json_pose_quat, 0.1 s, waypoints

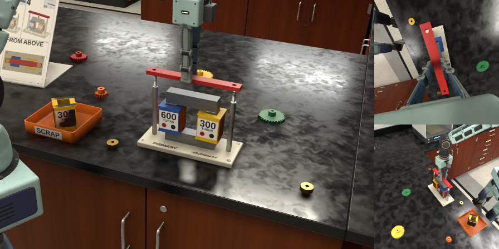R 547 18 208, -1 -1 -100, 89 47 -1, 25. Base. Camera -178 -747 649, 60 64 -48, 74 -67 5
{"arm": {"position": [0.547, 0.018, 0.208], "rotation": [0.000, -0.517, -0.856, 0.004], "gripper": 0.025}, "base": [0.000, 0.000, 0.000]}

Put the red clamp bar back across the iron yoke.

{"arm": {"position": [0.551, 0.022, 0.199], "rotation": [-0.004, -0.521, -0.853, 0.002], "gripper": 0.002}}
